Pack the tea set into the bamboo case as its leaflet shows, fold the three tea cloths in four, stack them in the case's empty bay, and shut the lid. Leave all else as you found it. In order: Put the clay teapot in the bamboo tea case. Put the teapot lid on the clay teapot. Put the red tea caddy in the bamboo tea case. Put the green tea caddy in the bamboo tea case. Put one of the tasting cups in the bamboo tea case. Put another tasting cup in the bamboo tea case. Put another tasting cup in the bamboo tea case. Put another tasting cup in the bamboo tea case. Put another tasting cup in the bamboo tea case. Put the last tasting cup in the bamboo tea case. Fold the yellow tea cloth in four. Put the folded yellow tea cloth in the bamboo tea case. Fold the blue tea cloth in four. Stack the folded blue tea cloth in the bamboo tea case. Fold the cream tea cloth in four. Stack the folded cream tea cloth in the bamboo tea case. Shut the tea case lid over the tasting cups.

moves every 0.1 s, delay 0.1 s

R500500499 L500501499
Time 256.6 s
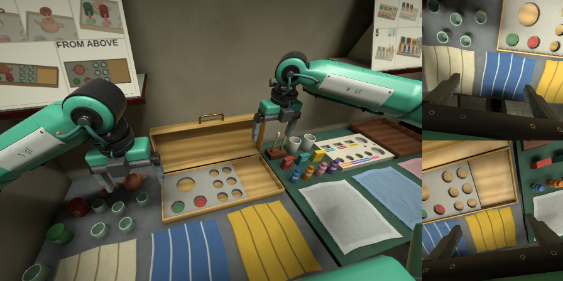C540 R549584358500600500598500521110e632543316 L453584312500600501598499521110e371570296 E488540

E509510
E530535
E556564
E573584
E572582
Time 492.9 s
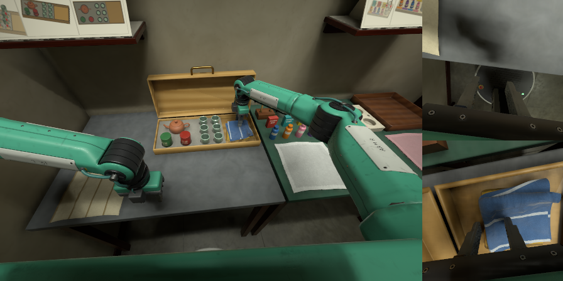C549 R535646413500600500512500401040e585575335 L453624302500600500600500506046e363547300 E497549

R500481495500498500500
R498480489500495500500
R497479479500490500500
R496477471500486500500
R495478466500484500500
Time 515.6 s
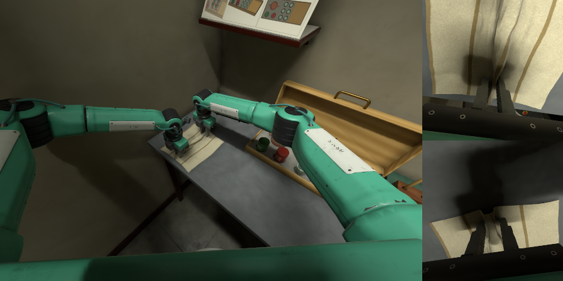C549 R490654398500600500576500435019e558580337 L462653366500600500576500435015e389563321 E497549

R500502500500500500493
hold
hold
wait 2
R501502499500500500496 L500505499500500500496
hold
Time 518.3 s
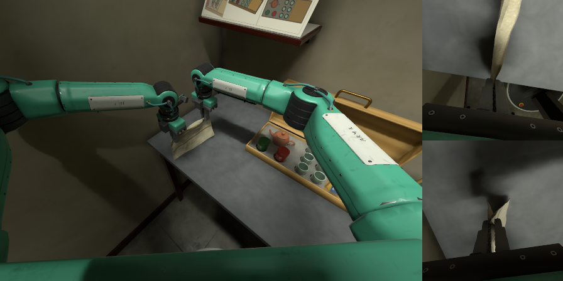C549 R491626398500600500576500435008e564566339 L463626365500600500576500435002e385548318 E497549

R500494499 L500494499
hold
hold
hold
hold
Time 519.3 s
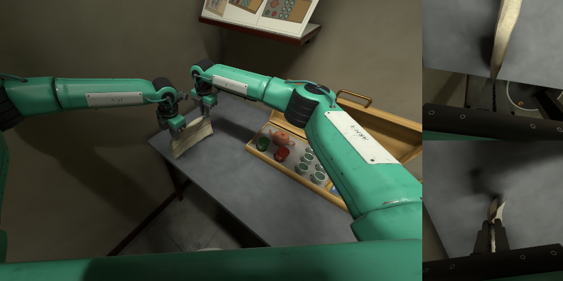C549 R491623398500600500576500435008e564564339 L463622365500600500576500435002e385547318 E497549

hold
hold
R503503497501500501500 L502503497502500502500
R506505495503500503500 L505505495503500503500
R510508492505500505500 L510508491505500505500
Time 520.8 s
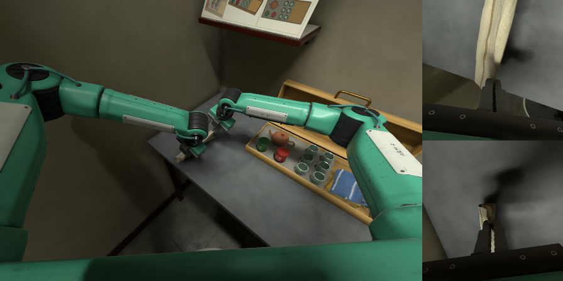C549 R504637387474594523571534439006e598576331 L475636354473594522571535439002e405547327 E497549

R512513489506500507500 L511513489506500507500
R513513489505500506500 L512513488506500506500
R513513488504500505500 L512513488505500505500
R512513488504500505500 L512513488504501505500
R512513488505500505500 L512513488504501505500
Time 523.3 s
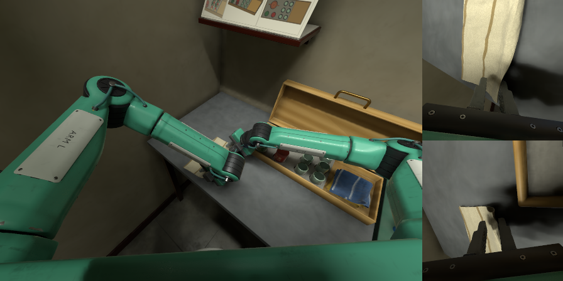C549 R520650373456582537562557447021e625587311 L492649340457582537562557447021e437557333 E497549

R500492498 L500492499
R500488496 L502488498
R501483495 L504483496
R501480495 L504481494
R501481496498500497500 L501481493498499498500
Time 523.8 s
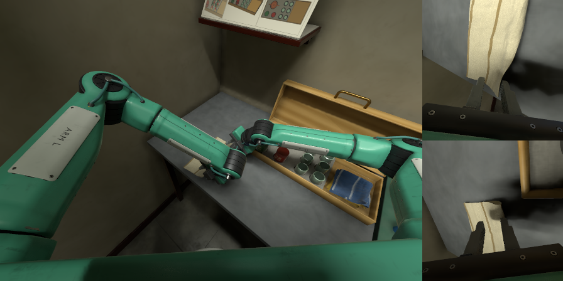C549 R520645372456582537562557446028e627585311 L493644339457582537562557447028e437554333 E497549

R499484497496500495500 L497482491496497495500
R497487499493500492500 L492485489494496491500
R496490499491500489500 L490488487491495488500
R496491499489500487500 L489489486490495487500
R496491498489501488505 L488489486490494487500
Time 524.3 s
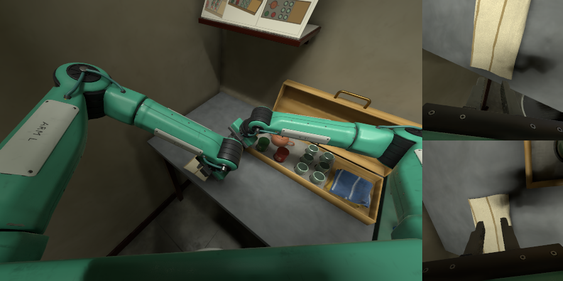C549 R520637371466589529568545442028e623579316 L491635335465589528571545445028e426549333 E497549

R496492498490503489500 L487489484491494488500
R495493498490506489508 L485489481492493489500
R494495499490510490500 L482490477493493489500
R492496499491512492509e475490516 L480490475493492489500
R492497498491513492500 L480490475494492489500
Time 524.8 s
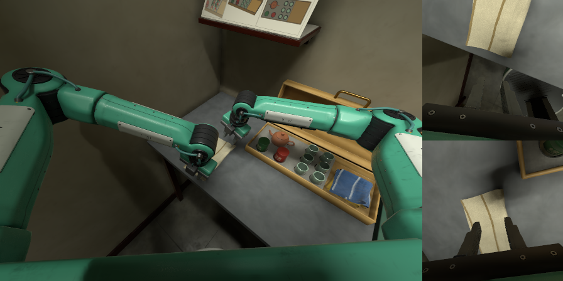C549 R518633371486598513569519430041e611573326 L484629326484598511584520449028e404550327 E497549

R492496498491513492504 L482489475494492490500
R494498498493511494500 L485491479495494492500
R496498499495508496500 L489494485496495494500
R498500499497505498500 L494497491
R499500499
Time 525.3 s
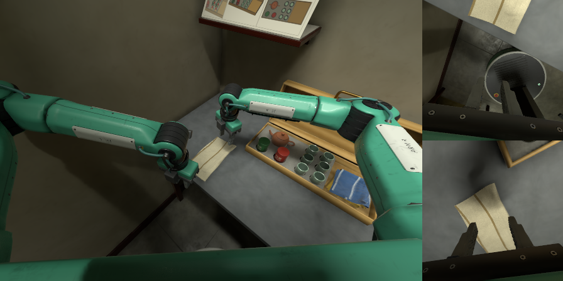C549 R515631370499600502555502417054e600570331 L476624316498600501591502458028e385551318 E497549

hold
hold
hold
hold
R499501499500503500500
R497502498500507500500
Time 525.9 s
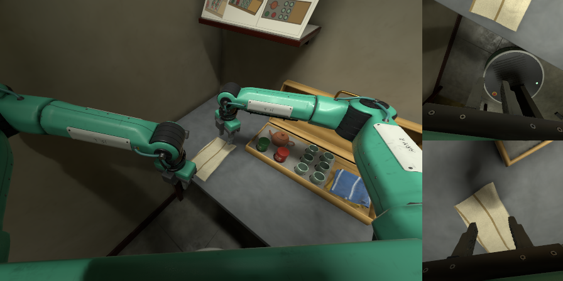C549 R515631370500600500553500415054e599570332 L475624315500600500591500459028e384551318 E497549

R495503497500512500500
R494503496500515500500
R493503496501517500500
R493503496501517500500
R493504496500518500500
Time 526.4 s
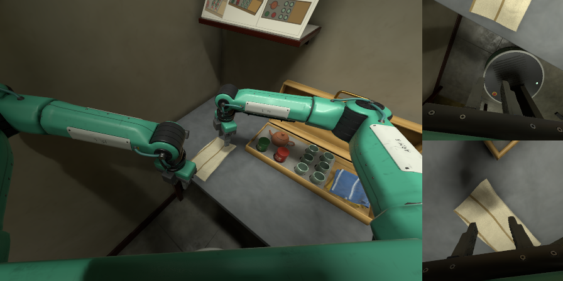C549 R513632369500600500536500407054e597571332 L475624315500600500591500459028e384551318 E497549

R493504497500518500500
R493504497500518500500
R493503496500517500500
R493503496500517500500
R493503496500517500500
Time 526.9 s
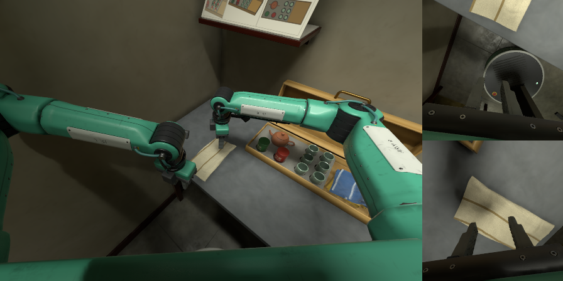C549 R509634368500600500505500400054e595574333 L475624315500600500591500459028e384551318 E497549

R492505496500518500500
R492506495501518500500
R491508495501518500500
R491509495500517500500
R491510495500517500500
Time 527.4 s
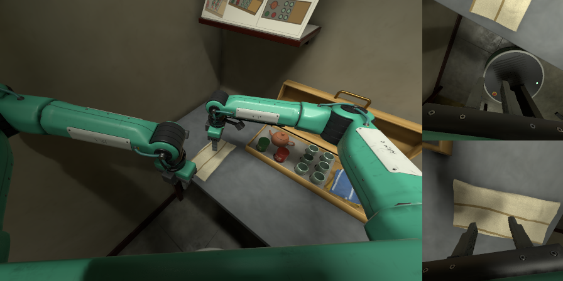C549 R504636366500600500470500405054e591576333 L475624315500600500591500459028e384551318 E497549

R491509494500517500500
R490509494500518500500
R491509495500517500500
R493508496500514500500
R495506497501509500500
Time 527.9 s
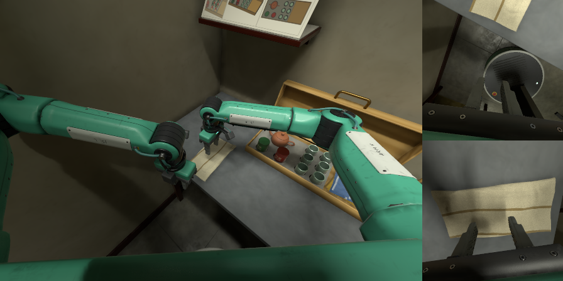C549 R499641364500600500442500418054e587580334 L475624315500600500591500459028e384551318 E497549

R497503498501505500500
hold
hold
R501504499
R501508498500499500500
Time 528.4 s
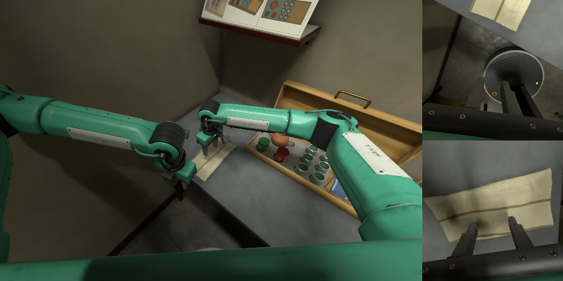C549 R498643363500600500435500424054e586582334 L475624315500600500591500459028e384551318 E497549

R502513497
R502516496500499500500
R503518496500499500500
R502517497
R501514498
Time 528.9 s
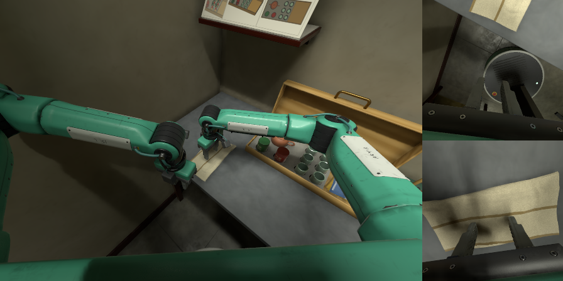C549 R499649362500600500436500423054e586585333 L475624315500600500591500459028e384551318 E497549

R501510499500499500500
R500506499
R500503499
hold
hold
R500503499500500500493
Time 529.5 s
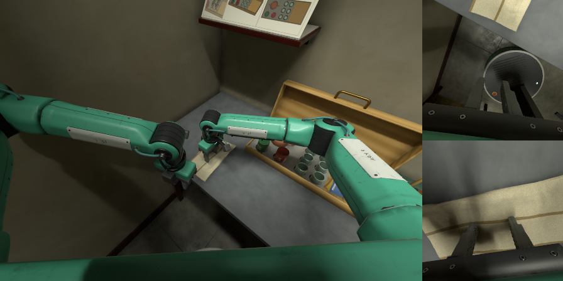C549 R499653362500600500437500423054e586587332 L475624315500600500591500459028e384551318 E497549

hold
R501503499500500500493
R501503499500500500494
hold
hold
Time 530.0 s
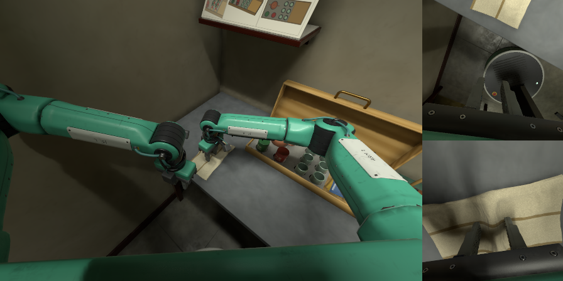C549 R499653362500600500437500423041e587587332 L475624315500600500591500459028e384551318 E497549

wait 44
R501503499500500500493
hold
hold
R500503499500500500504
hold
hold
R501503499500500500504
hold
R501503499500500500505
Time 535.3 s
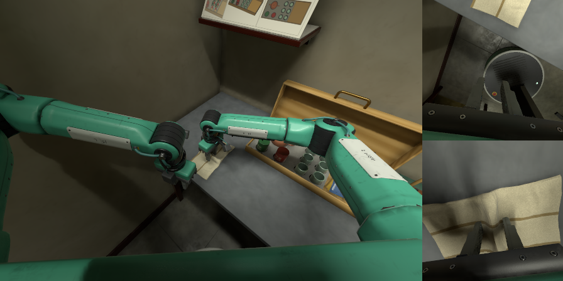C549 R499653362500600500437500423035e587587332 L475624315500600500591500459028e384551318 E497549

hold
hold
hold
R500503499500500499493
hold
R500503499500500500494
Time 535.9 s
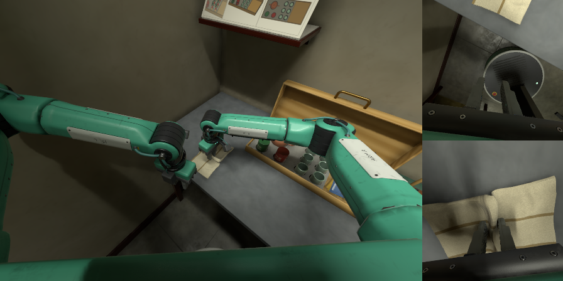C549 R499653362500600500437500423020e587587332 L475624315500600500591500459028e384551318 E497549

hold
R501503499500500500497
hold
R501503499500500500496
hold
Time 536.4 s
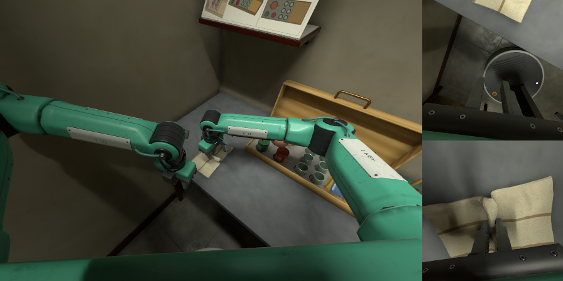C549 R499653362500600500437500423012e587587332 L475624315500600500591500459028e384551318 E497549

R500503499500500500497
hold
hold
hold
R501503499500500500497
R501500499500500500504
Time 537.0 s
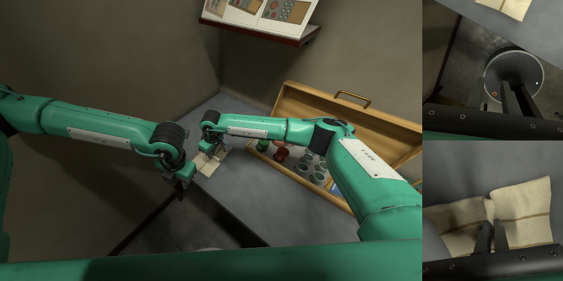C549 R499653362500600500437500423007e586587332 L475624315500600500591500459028e384551318 E497549

R501495499500500500504
R500487499
R500478499
R500473499
R500472499
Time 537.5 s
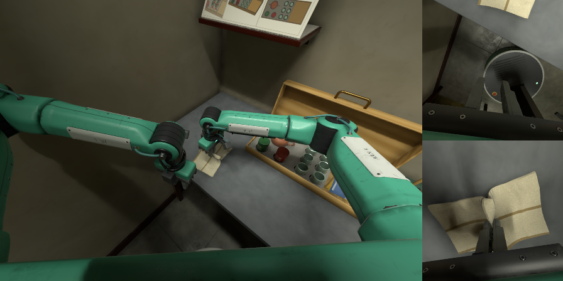C549 R499648362500600500437500423003e587584333 L475624315500600500591500459028e384551318 E497549

R500473499
R500473500
R500473500
R500473499
R501473497
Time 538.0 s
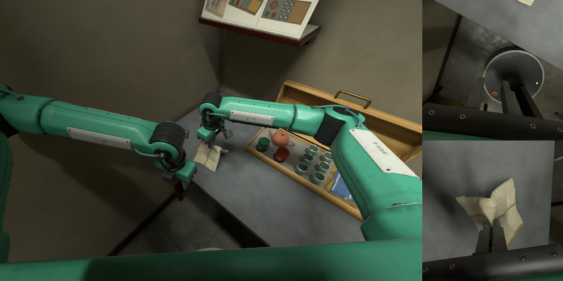C549 R499633362500600500437500423003e588577334 L475624315500600500591500459028e384551318 E497549

R503473496
R507473493
R510474488
R514478483
R519486479
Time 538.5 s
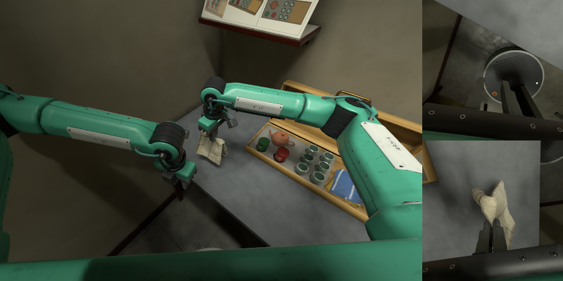C549 R501621360500600500437500423003e591571334 L475624315500600500591500459028e384551318 E497549

R522493477
R524498476
R521500478
R517501483
R510501489
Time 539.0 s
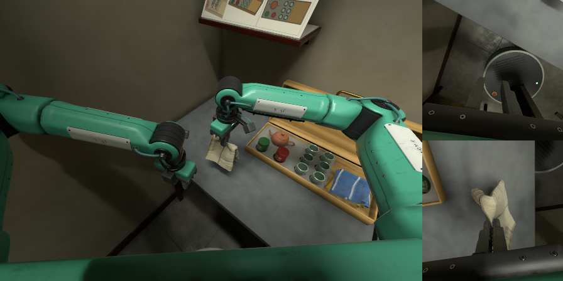C549 R512615348500600500437500423003e603569330 L475624315500600500591500459028e384551318 E497549

R504501495
R501501498
hold
hold
R500500499
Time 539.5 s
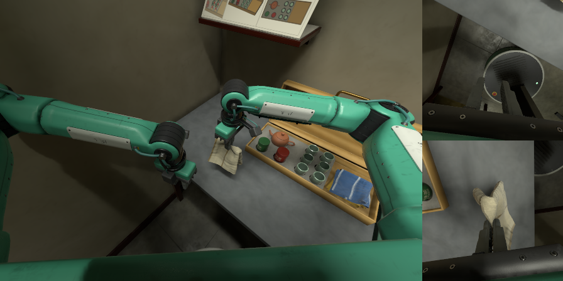C549 R515615345500600500437500423003e606569329 L475624315500600500591500459028e384551318 E497549

hold
hold
hold
B500500499
B500501492
B500503481
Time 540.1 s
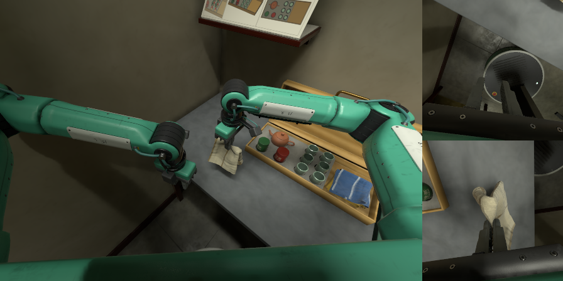C549 R515615345500600500437500423003e606569329 L475624315500600500591500459028e384551318 E497549

B499505469
B499507458
B499509448
B500511439
B500512432
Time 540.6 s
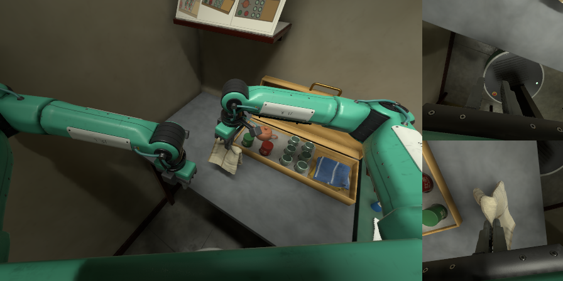C549 R515615346500600500437500423003e606569329 L475624315500600500591500459028e384551318 E497549

B499512426
B499513422
B499513419
B500514417
B499513418
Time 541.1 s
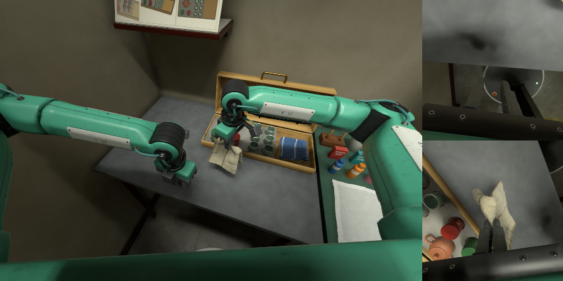C549 R515615345500600500437500422003e604569332 L475624315500600500591500459028e382551314 E497549

B499513421
B499512425
B500512431
B499511438
B499509447
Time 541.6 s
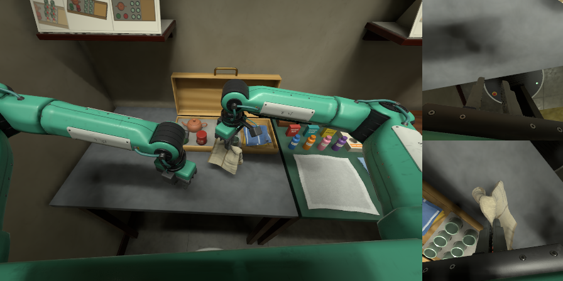C549 R515615345500600500437500422003e604569331 L475624315500600500591500459028e382551315 E497549

B499507456
B500505467
B500504479
B500502490
hold
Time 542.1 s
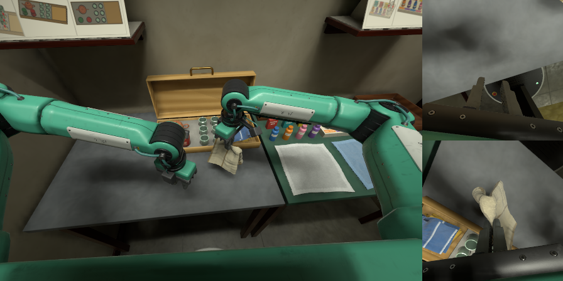C549 R515615345500600500437500422003e606569329 L475624315500600500591500459028e384551317 E497549

hold
hold
hold
hold
hold
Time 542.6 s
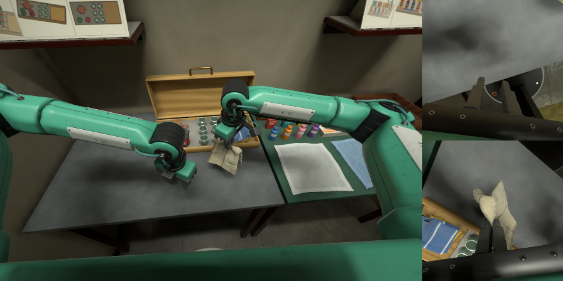C549 R515615345500600500437500422003e606569329 L475624315500600500591500459028e384551318 E497549

hold
hold
hold
hold
R503501499500497500500
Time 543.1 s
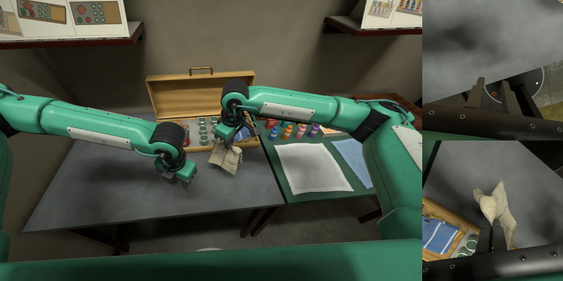C549 R515615346500600500437500422003e606569329 L475624315500600500591500459028e384551318 E497549

R506501499500494500500
R510501499500491500500
R512501499500488500500
R514501499500487500500
R514501498500486500500
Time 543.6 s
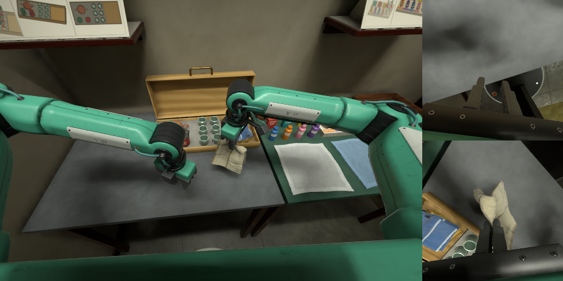C549 R519615346500600500449500414003e609569327 L475624315500600500591500459028e384551318 E497549

R514501499500486500500
R514501499500486500500
R514501499500486500500
R514501499500486500500
R514501499500486500500
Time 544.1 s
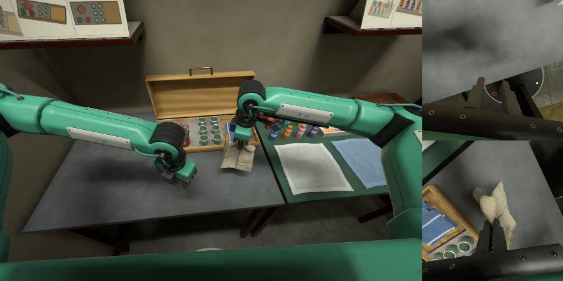C549 R527616345500600500472500404003e616569323 L475624315500600500591500459028e384551318 E497549

R514502499500486500500
R514502499500486500500
R514501499500486500500
R513501499500486500500
R513501499500486500500
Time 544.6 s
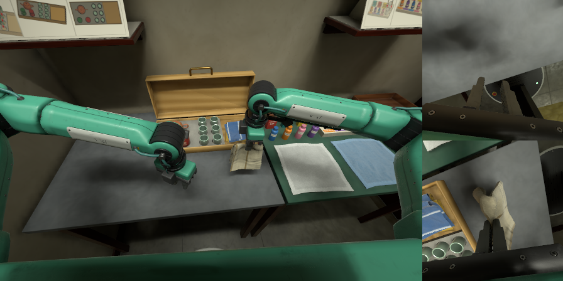C549 R534616346500600500497500400003e622568319 L475624315500600500591500459028e384551318 E497549

R511501498500489499500
R508501498500492499500
hold
hold
hold
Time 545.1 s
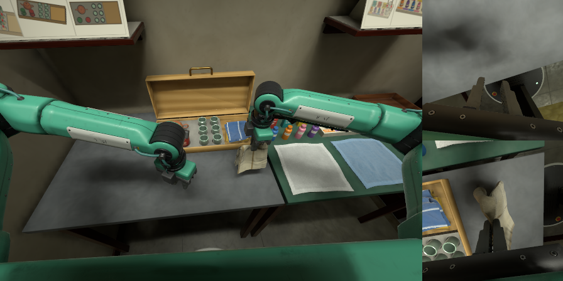C549 R538617345500600500512500401003e626568316 L475624315500600500591500459028e384551318 E497549

hold
hold
R500502505
R500505511
R499508518
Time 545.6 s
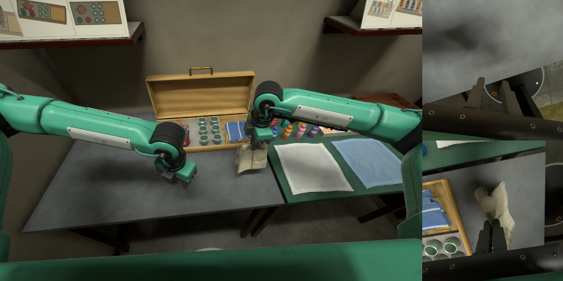C549 R538617347500600500512500401003e626568317 L475624315500600500591500459028e384551318 E497549

R498510523
R498511525
R499512525
R499511524
R498510522
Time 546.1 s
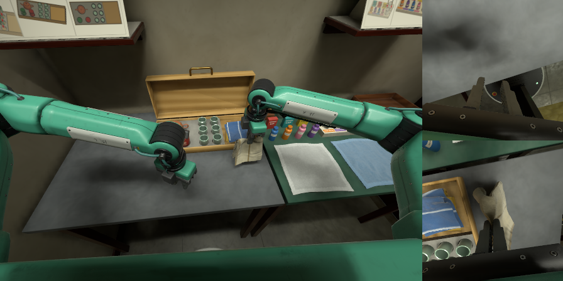C549 R537621358500600499512499401003e621570319 L475624315500600500591500459028e384551318 E497549

R498510521
R498510520
R499510520
R498509520
R499509520
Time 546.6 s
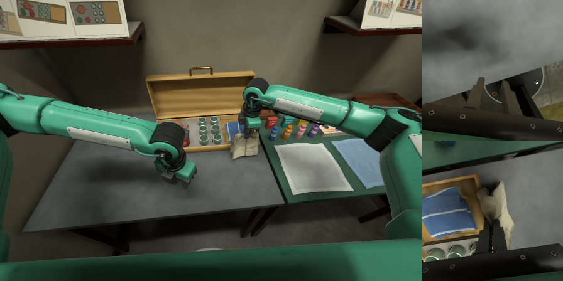C549 R536627371500600499512499401003e616572323 L475624315500600500591500459028e384551318 E497549

R498509521
R498510521
R498509521
R498508520
R499508521
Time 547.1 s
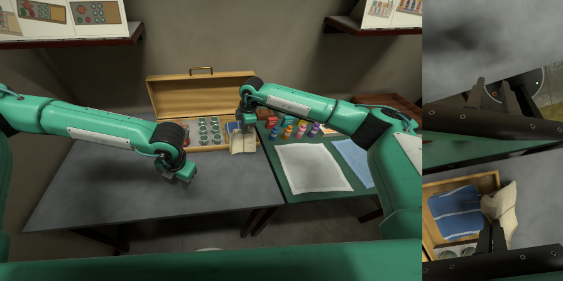C549 R535632382500600499512499401003e610574326 L475624315500600500591500459028e384551318 E497549

R498508521
R498508521
R498508520
R499509520
R498510520
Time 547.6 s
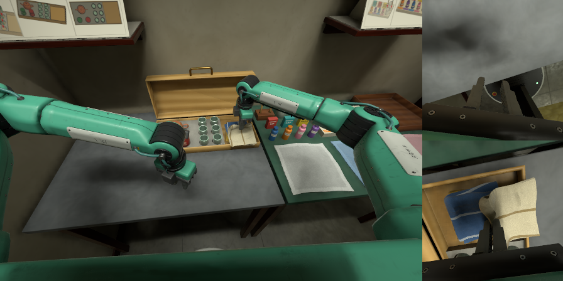C549 R534635392500600500512499401003e603575329 L475624315500600500591500459028e384551318 E497549

R498512520
R499513519501501500500
R499513518
R499512518501502500500
R498512518
